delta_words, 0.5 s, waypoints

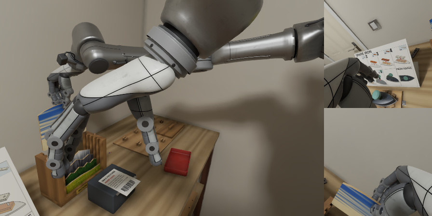R -298 238 592, 2 100 0, -90 2 43, 0, tips 18 45 133, 26 60 133, 7 60 131, -11 66 131. L -55 164 233, 0 100 0, 98 0 18, 104, tips 9 10 133, 25 -112 135, 6 -113 135, -11 -113 131. Base. Camera 534, 3 35 94, 100 -9 0

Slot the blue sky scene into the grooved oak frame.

R down 12 tipaway 0t502512495i498495498m500495498r500500501 L right 0 tipaway 0 B500500500
